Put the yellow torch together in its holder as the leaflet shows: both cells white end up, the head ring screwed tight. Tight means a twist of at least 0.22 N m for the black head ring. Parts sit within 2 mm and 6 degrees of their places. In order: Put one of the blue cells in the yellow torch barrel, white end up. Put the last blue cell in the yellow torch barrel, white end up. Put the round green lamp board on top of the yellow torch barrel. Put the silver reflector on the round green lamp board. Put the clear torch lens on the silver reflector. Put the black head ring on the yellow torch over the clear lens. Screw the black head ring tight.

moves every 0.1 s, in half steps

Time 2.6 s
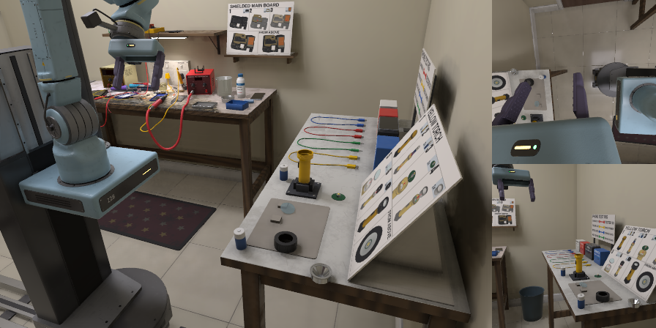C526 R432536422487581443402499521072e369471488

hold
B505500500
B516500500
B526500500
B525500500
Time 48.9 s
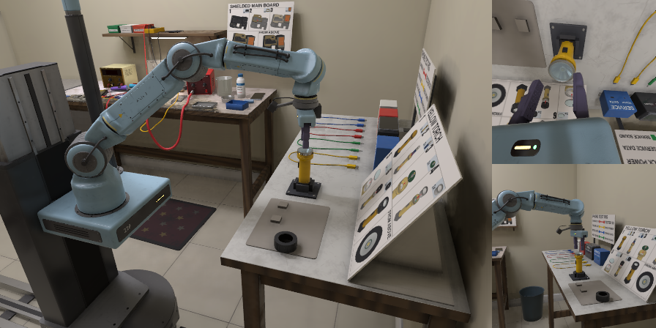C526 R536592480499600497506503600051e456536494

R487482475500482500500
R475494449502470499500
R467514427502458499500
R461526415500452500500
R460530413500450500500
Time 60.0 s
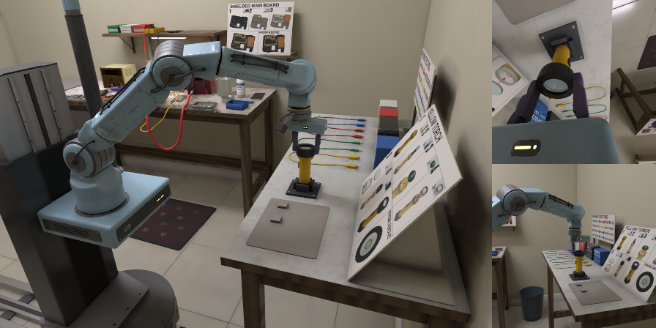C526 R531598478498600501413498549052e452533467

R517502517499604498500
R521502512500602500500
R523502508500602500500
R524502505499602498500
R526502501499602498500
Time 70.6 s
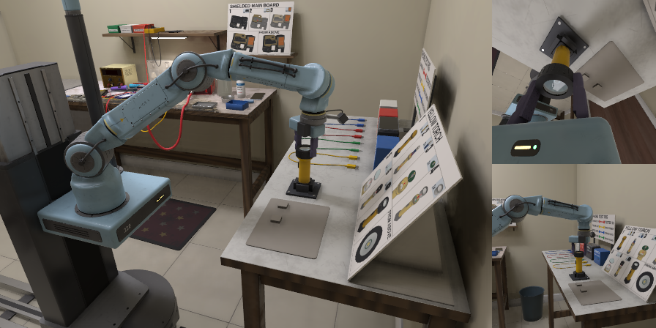C526 R539599469500600500547500412052e460541486

R480500492500598500500
R480500497501596502500
R478500501500596500500
R479500505500598500500e485486528
R480500507500590500500
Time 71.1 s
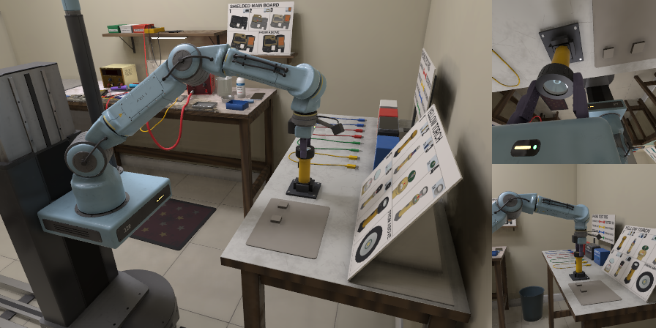C526 R534599468500600500459500409052e457538493

R486500508500572500500e496498532
R490500507500548500500e499504533
R498500504500522500500e501506519
R500500500
hold
R500500500
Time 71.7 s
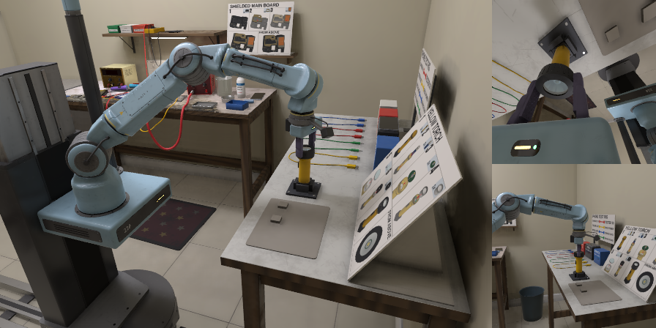C526 R532599469500600500435500424052e457538498

R500500500502500499515
R500500500500500500510
hold
hold
R500500497502492499500
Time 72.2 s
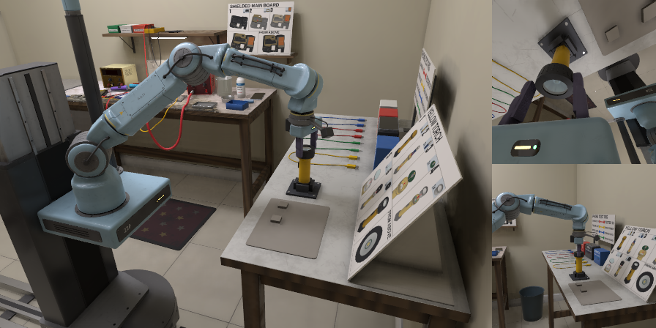C526 R532599469500600500435500424062e457538498

R503500493502478499500e502506503
R505500489500456500500
R513502491500434500500
R520500490500416500500
R525500494499400498500
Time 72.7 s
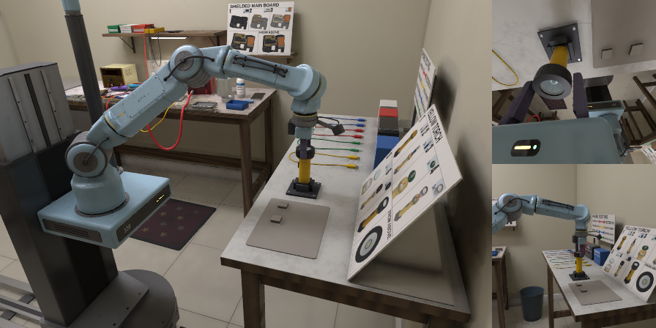C526 R535599467500600500477500403062e458539494

R527500500499390498500
R528498505500390500500
R527500510500392500500
R522502516500392500500
R518500519500390500500
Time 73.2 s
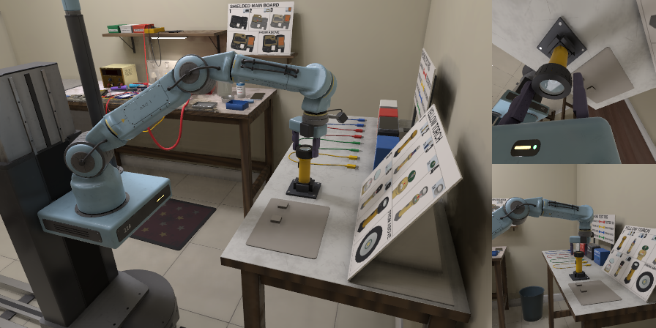C526 R542599469500600500572500430062e462544486

R515500524500390500500
R510500527500388500500
R504500529500386500500
R498500528500386500500
R490500527500386500500
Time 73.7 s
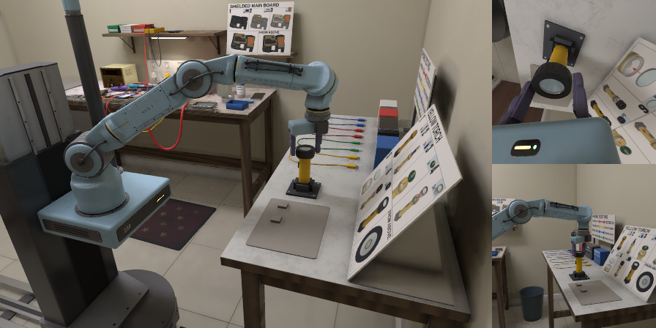C526 R544599476500600500596500528062e462545484

R486498525500386500500
R481500521500386500500
R476500518499388498500
R472500513499386498500
R472498505500386500500
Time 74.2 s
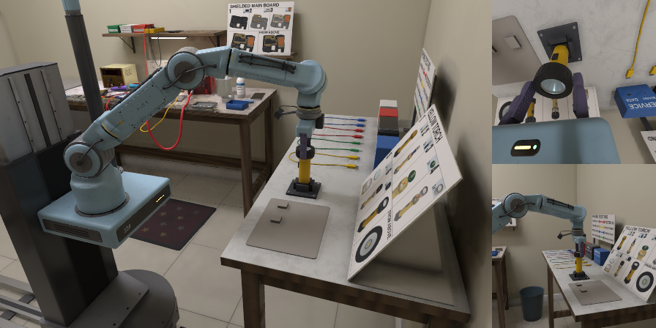C526 R538599482500600500521500598062e457537482

R472500498500388500500
R473500493500388500500
R473500487500388500500
R478500484500392500500
R483500480500394500500
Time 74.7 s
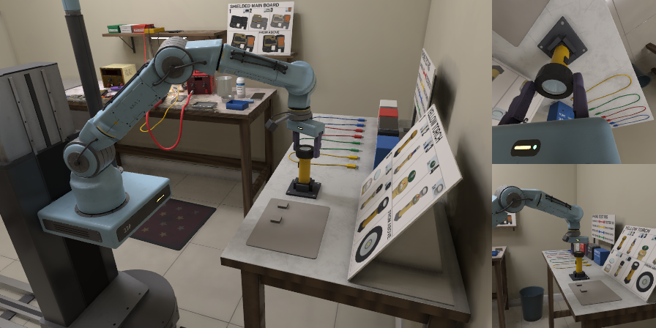C526 R531599479500600500426500567062e451531474

R486500478500396500500
R491500474500398500500
R496498474499400498500
R501500474500400500500
R505500476500402500500
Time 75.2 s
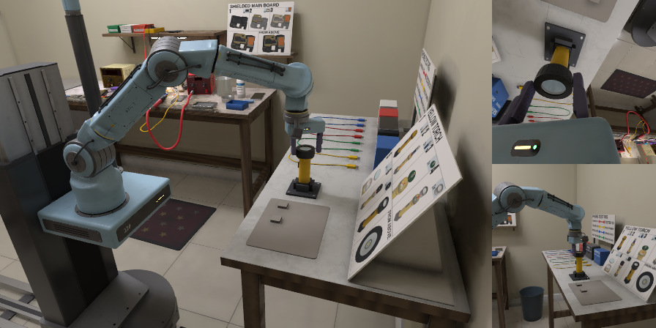C526 R529599473500600500403500478062e449531465

R511502477500408500500e507520465
R513500483500418500500e511522470
R512500489500438500500
R506500498500468500500
hold
